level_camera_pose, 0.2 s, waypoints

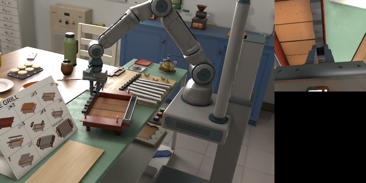R -160 659 1346, 0 100 0, -99 0 14, 19. Base. Camera 802, 3 43 90, 100 -7 0
R460665586500600500401500514019 B500500500

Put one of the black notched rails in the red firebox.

R460668586500600500401500514000
